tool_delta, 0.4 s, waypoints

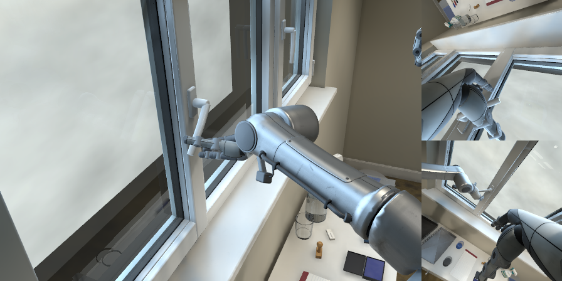R 433 241 660, 0 100 0, -89 0 46, 104, tips 9 -10 133, 25 112 135, 7 113 135, -11 113 131. L -50 415 691, -96 11 27, -28 -65 -71, 97, tips 9 10 133, 22 -95 139, 6 -113 136, -12 -111 132. Camera 1967, -3 50 87, 100 6 0

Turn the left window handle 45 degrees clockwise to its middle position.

R499496499500500500500 L513502431501500500506t500500500i503483496m500501500r500497500
